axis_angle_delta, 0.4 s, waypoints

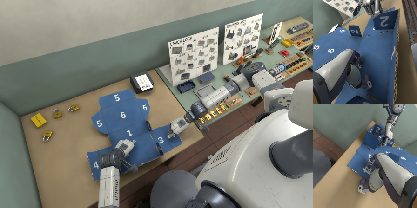R 324 -109 -1, 2 10 -100, 20 98 10, 29, tips 16 17 107, 16 77 108, 6 44 74, -10 40 66, -21 39 59. L 416 156 -1, -2 -1 -100, -37 93 -1, 29, tips 15 -17 107, 16 -77 108, 6 -44 74, -10 -40 66, -21 -39 60. Base. Camera 197 306 934, 32 -43 -84, -67 -73 12

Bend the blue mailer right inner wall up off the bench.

right position: 0.5 1.2 0.0; rotation: 0.88 0.45 0.12 0.5; gripper: 2.8; thumb: 0.0 0.0 0.0; index: 0.0 0.1 0.1; middle: 0.0 0.0 0.0; ring: 0.0 0.0 0.0; little: 0.0 0.0 -0.1
left position: -0.1 0.1 -1.4; rotation: 0.05 0.98 -0.19 1.0; gripper: 3.2; thumb: -0.2 0.2 0.1; index: -0.1 -0.4 0.3; middle: 0.0 0.0 0.0; ring: 0.0 0.0 0.0; little: 0.1 0.0 0.0
base: 0.0 0.0 0.0
